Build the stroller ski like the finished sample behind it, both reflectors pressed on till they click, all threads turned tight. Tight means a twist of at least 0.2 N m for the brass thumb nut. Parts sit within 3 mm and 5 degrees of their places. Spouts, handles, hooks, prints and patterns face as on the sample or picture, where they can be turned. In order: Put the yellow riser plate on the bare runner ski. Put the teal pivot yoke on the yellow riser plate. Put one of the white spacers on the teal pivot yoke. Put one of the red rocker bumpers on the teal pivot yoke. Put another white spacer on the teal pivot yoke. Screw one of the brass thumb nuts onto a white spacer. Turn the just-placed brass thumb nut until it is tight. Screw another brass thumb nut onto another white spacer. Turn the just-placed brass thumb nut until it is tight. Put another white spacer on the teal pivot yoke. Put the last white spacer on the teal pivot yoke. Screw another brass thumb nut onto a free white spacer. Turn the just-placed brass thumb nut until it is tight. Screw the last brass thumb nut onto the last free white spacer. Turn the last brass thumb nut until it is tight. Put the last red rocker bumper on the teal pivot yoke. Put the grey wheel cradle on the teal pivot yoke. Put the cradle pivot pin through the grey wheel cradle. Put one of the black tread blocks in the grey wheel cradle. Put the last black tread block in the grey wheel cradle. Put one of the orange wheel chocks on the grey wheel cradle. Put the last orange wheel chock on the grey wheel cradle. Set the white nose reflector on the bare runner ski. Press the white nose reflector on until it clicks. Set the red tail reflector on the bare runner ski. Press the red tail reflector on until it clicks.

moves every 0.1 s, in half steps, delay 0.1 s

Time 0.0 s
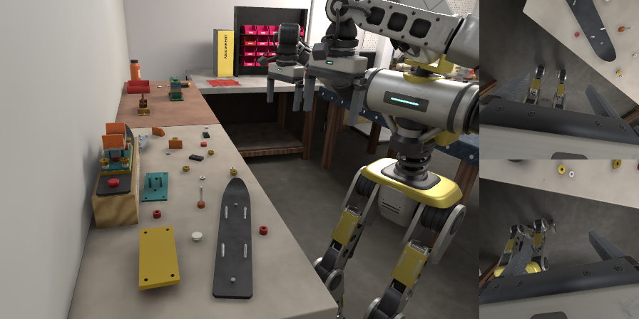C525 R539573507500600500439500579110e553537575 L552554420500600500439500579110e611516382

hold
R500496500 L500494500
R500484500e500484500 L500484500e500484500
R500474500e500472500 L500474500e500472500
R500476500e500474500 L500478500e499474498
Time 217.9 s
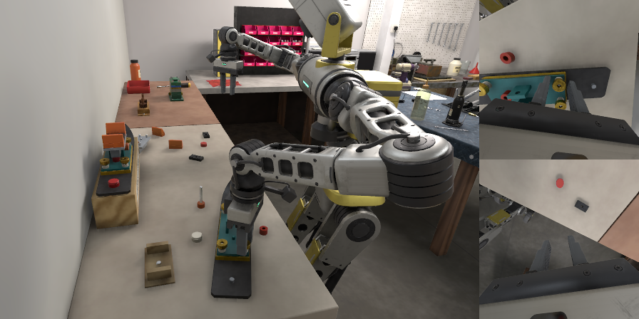C525 R492580573501600500418500557034e551549606 L508621391500600500490500400034e562549347

L500500500500380500500
L500500500500378500500
L500500500500378500500
L500498500500378500500
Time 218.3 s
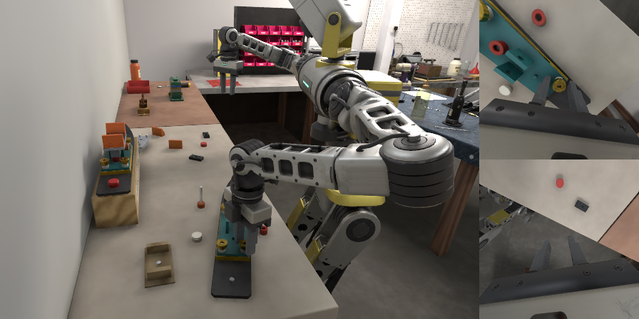C525 R492580573501600500418500557034e551549606 L508622391500600500572500430034e563548347

L500498500500378500500
L500500500500378500500
L500500500500380500500
L500500500500380500500
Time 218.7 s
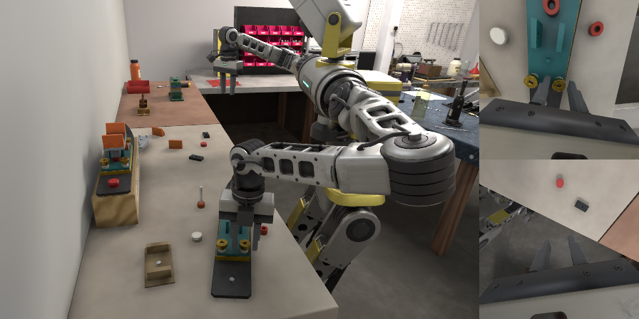C525 R492580573501600500418500557034e551549606 L508621391500600500599500513034e563548347

L500500500500378500500
L500500500500378500500
L498500501500378500500
L498500501502378499500
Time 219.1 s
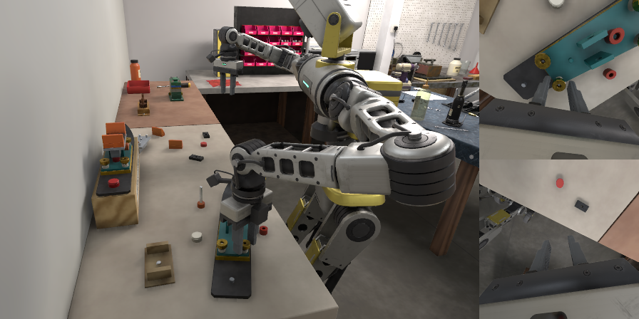C525 R492580573501600500418500557034e551549606 L508621391499600500552500585034e563548347

L500500500502378499500
L502500499500378500500
L500500500500378500500
L500500500500378500500
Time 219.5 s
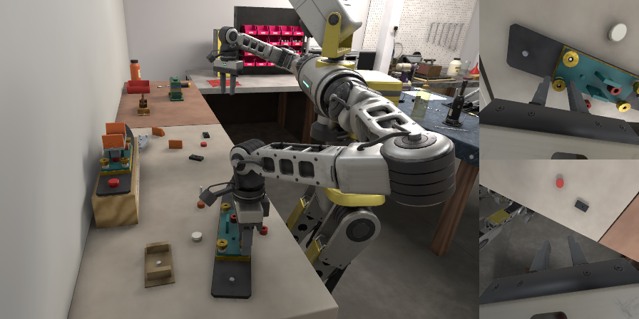C525 R492580573501600500418500557034e551549606 L508621391499600500465500594034e563548347

L500500500500380500500
L500500500500380500500
L500500500500378500500
L500500500500378500500
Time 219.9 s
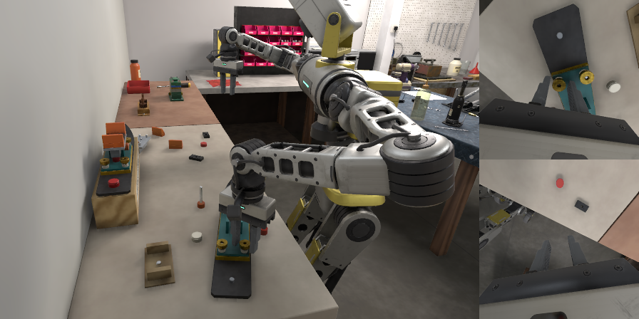C525 R492580573501600500418500557034e551549606 L508621391500600500405500532034e563549347

L500500500500382500500
L500500500500388500500
L500500500500416500500
L500500500500460500500
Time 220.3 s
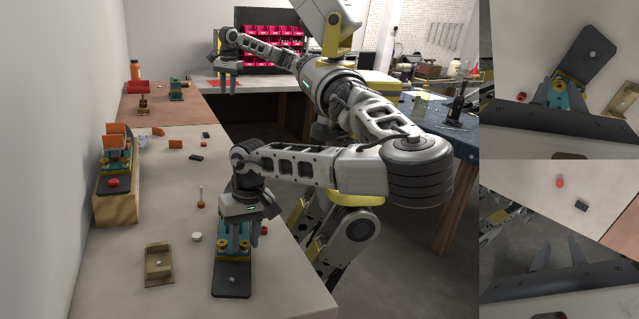C525 R492580573501600500418500557034e551549606 L508621391500600499413500451034e562549347

hold
hold
L500502500500500500466
hold
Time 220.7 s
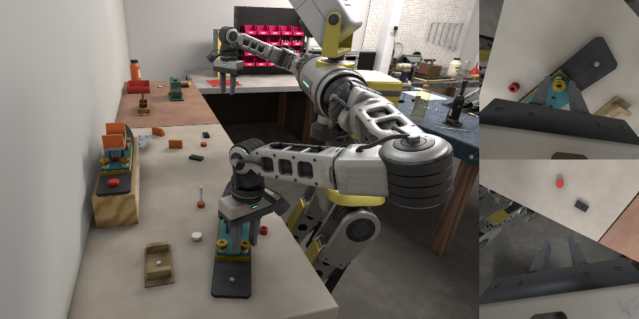C525 R492580573501600500418500557034e551549606 L508621391500600499418500443033e562549347

L500500500
hold
L500500500500502500500
L500500500500512500500
L500500500500528500500
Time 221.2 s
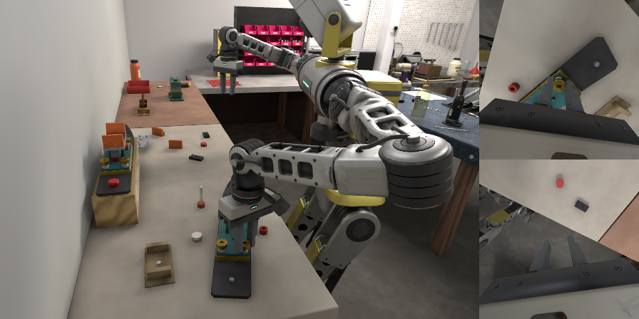C525 R492580573501600500418500557034e551549606 L508621391500600499417500444022e562549347

L500500500500564500500
L500500500500600500500
L500500500500618500500
L500500500502622499500
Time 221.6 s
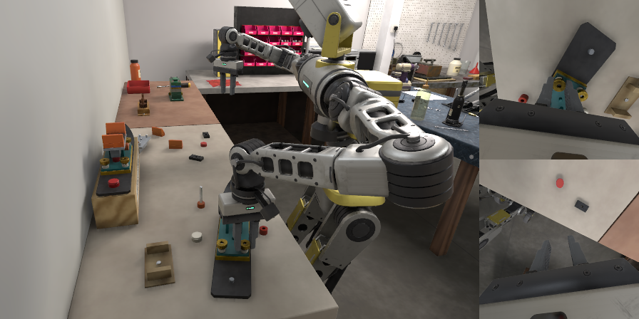C525 R492580573501600500418500557034e551549606 L508621391500600499400500495022e562549347

L500500500502622499500
L500500500500622500500
L500500500500622500500
L500500500500622500500
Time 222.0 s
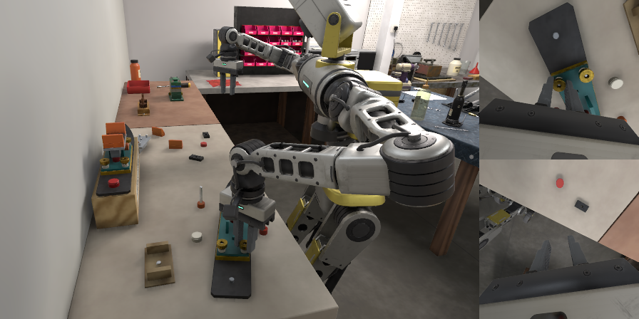C525 R492580573501600500418500557034e551549606 L508621391500600500434500575022e563548347

L500502500500620500500
L500502500500622500500
L500502500500622500500
L500502500500622500500
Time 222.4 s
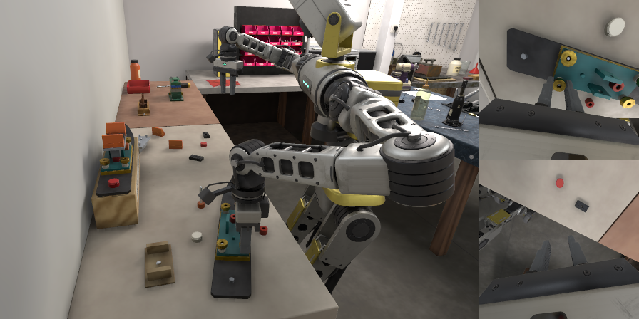C525 R492580573501600500418500557034e551549606 L508621391500600500518500598022e563548347

L500502500500622500500
L500502500500622500500
L500502500500622500500
L500504500500622500500
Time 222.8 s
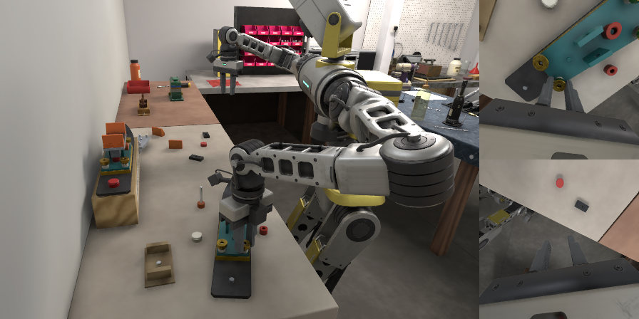C525 R492580573501600500418500557034e551549606 L508621391500600500588500547022e563549347

L500506500500622500500
L500508500500622500500
L500510500500622500500
L500512500500622500500
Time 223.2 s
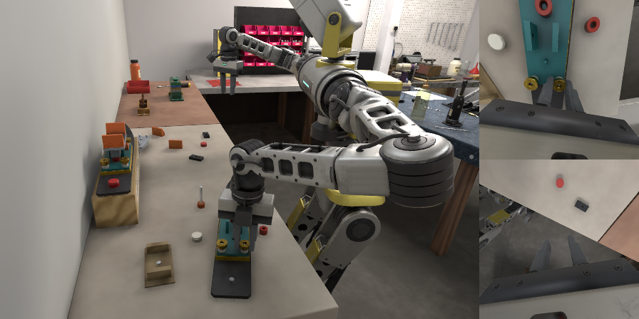C525 R492580573500600500418500557034e551549606 L508622391500600500592500460022e562549347

L500514500500620500500
L500516500500618500500
L500516500501602497500
L500516500501580497500
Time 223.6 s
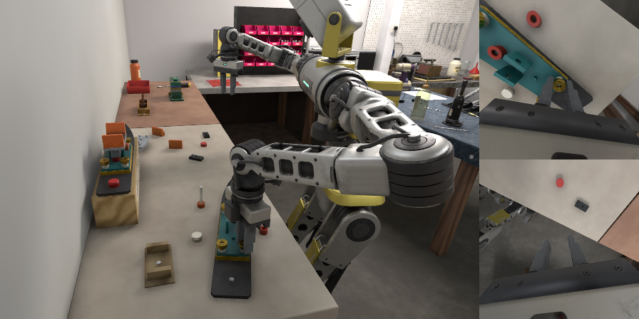C525 R492580573500600500418500557034e551549606 L508622391500600499528500404022e562549347

L500516500502558499500
L500514500500544500500
L500514500500530500500
L500514500500520500500
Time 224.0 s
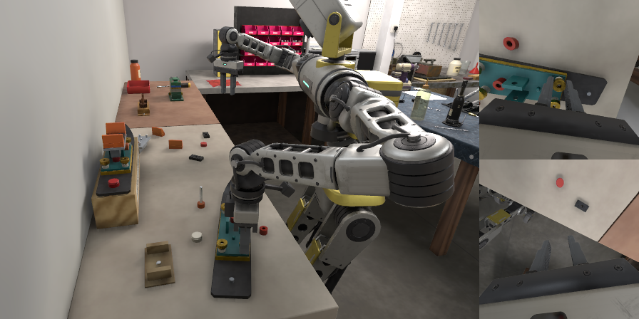C525 R492580573501600500418500557034e551549606 L508622391500600499489499401022e562549347

hold
hold
R498500482500494500500 L500508500
R499500458500488500500 L500504500
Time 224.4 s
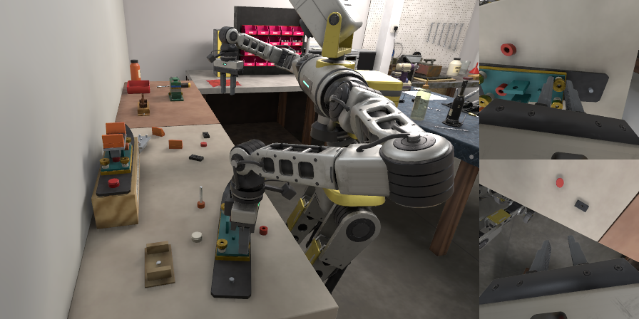C525 R492580573500600500418500557034e551549605 L508622391500600499484499401022e562549347

R501500426500478500500
R503500398500470500500 L500504500501502497512
R502500382500466500500e412510470
R502500375500464500506e411488466 L500500500500502500500
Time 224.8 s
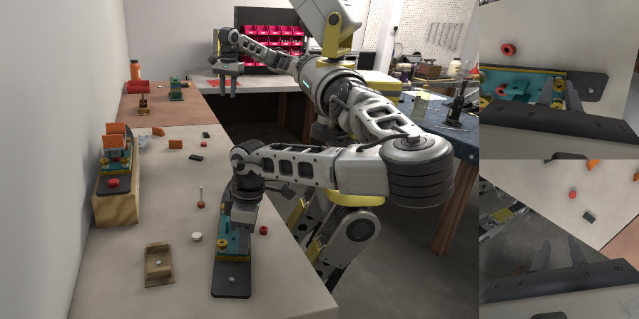C525 R493580555500600500409500541034e537553601 L508622391501600500483500401034e562549347

R504500375500462500500e408470456 L501482502
R504500375498462501500 L500462500
R503500373498464501500e410454437 L497438497500498500500e504482501
R503502373497464499500e415442427 L494418494500494500500e513470502
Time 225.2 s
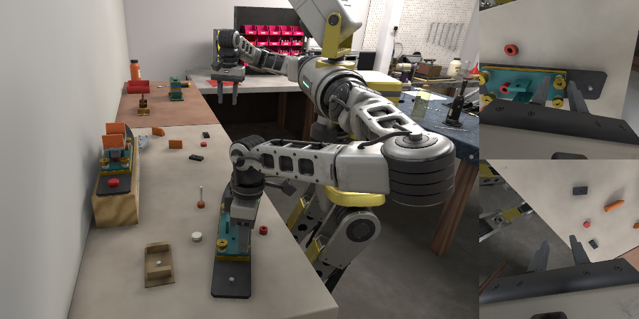C525 R493580528500600500401500515040e516546589 L508617390500600499483499402034e563546347

R502498377500464500500e417458411 L476410478500478500500e505480503
R504502375498462501500e419484398 L457410459500460500500e491508499
R501512374498462501500e428494389 L446410450502452499500
R503522373497462499500 L446408450502452499500
